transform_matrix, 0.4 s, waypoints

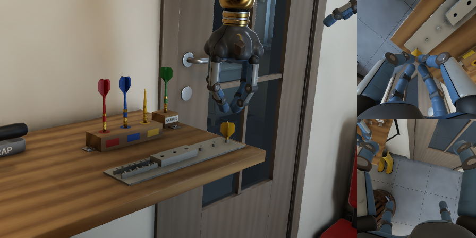R 591 -310 250, 56 31 -77, -5 -91 -41, 195, tips 0 -110 179, 109 0 179, 0 109 179, -109 0 179. L 646 13 99, 0 0 -100, -35 94 0, 15, tips 0 17 178, 18 0 179, 0 -17 179, -17 0 179. Base. Camera -262 566 363, 87 -41 -28, -41 -91 4
right matrix: 0.828 -0.053 0.558 0.591 -0.267 -0.913 0.309 -0.310 0.493 -0.405 -0.770 0.250; gripper: 0.195; thumb: 0.000 -0.110 0.179; index: 0.109 0.000 0.179; middle: 0.000 0.109 0.179; ring: -0.109 0.000 0.179
left matrix: -0.938 -0.345 0.001 0.646 -0.345 0.938 -0.003 0.013 0.000 -0.003 -1.000 0.099; gripper: 0.015; thumb: 0.000 0.017 0.178; index: 0.018 0.000 0.179; middle: 0.000 -0.017 0.179; ring: -0.017 0.000 0.179
base: 0.000 0.000 0.000

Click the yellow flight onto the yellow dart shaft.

right matrix: 0.828 -0.053 0.558 0.591 -0.266 -0.913 0.308 -0.310 0.494 -0.404 -0.770 0.250
left matrix: -0.939 -0.345 -0.002 0.645 -0.345 0.939 -0.001 0.014 0.002 -0.001 -1.000 0.054; thumb: 0.000 0.018 0.179; middle: 0.000 -0.018 0.179; ring: -0.018 0.000 0.179
